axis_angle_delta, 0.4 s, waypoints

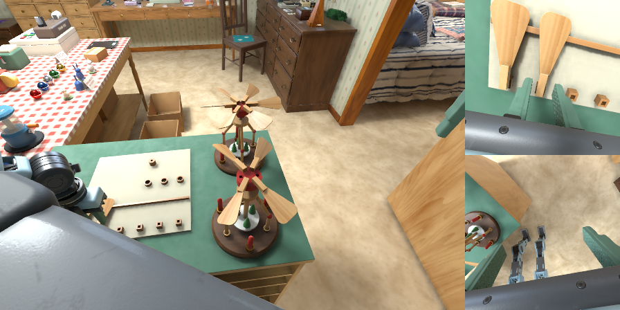R 490 -234 408, 0 0 -100, 0 -100 0, 110. L 249 496 56, -1 1 -100, 50 -86 -1, 30. Base. Camera 124 30 615, 65 26 -71, 38 -93 0

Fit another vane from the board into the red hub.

right position: 0.0 0.0 0.0
left position: 0.0 0.0 -1.8
base: 0.0 0.0 0.0
